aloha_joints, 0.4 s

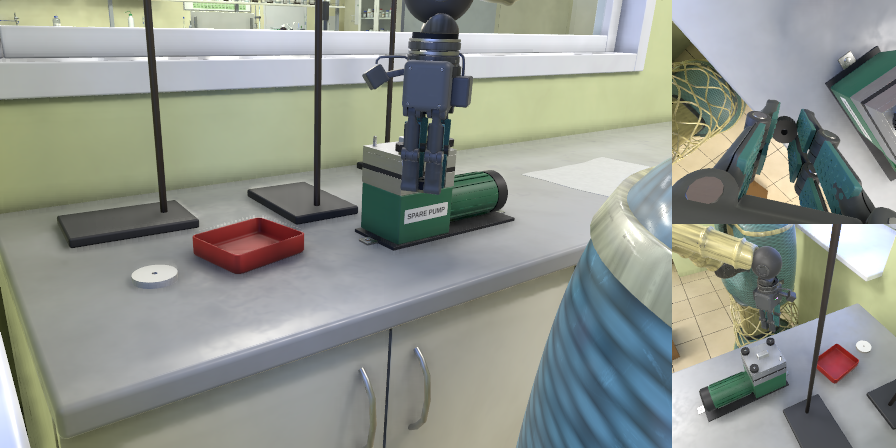R joints 158 43 39 120 -49 -75 15, 572 -217 137, 1 1 -100, 58 -82 0, 21. Torso joints 446. Camera 33 302 320, 77 -54 -32, -57 -82 2
[2.750, 0.753, 0.679, 2.102, -0.860, -1.306, 0.261, 0.19, 0.446]

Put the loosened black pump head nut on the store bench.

[2.743, 0.660, 0.502, 2.187, -0.889, -1.066, 0.858, 0.00, 0.446]
